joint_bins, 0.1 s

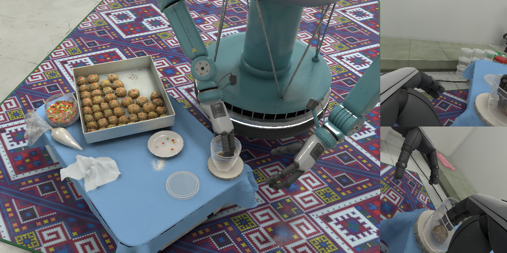R joints 19 15 -50 69 -52 -14 67, 392 -58 37, 13 9 -99, 83 54 15, 62, tips 15 8 124, 21 85 126, 4 85 125. L joints 32 18 -65 42 27 28 61, 420 87 38, 3 -75 -66, -100 -4 0, 92, tips 15 7 124, 21 -100 125, 4 -100 125. Torso joints 24. Camera 1102 39 851, -67 -18 -72, -28 96 2

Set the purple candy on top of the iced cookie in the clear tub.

127 129 128 129 126 128 130 165 128 128 128 128 128 128 128 128 128 128 128 128 128 128 128 128 244 128 128 128 128 128 128 128 128 128 128
